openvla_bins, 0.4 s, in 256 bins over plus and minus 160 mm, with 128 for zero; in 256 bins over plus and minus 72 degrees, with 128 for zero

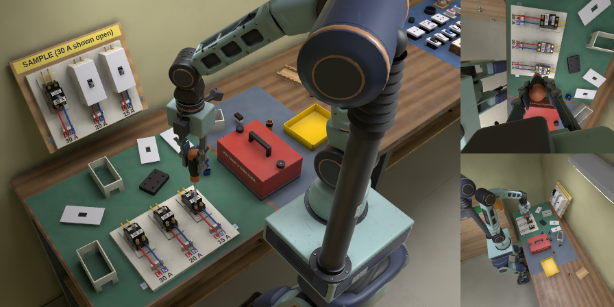R -90 20 1240, -1 70 71, -87 -36 34, 32. Base. Camera 1920, 1 -70 -71

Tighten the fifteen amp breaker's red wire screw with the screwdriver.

129 130 126 128 187 188 0 128 128 128
